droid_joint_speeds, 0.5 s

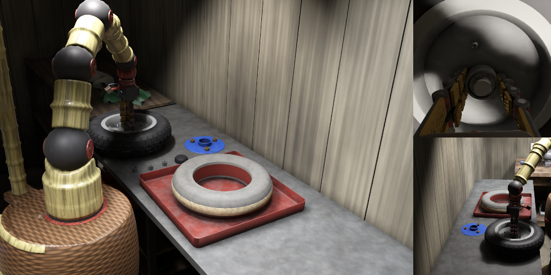R joints -34 26 27 75 0 51 53, 576 365 95, -1 0 -100, -34 -94 0, 47. Torso joints 250. Base. Camera -600 -960 849, 72 55 -42, 62 -78 3

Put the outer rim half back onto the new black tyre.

[0.00, 0.02, 0.00, -0.01, 0.00, -0.01, 0.00, 0.71, 0.000, 0.000, 0.000, 0.000]
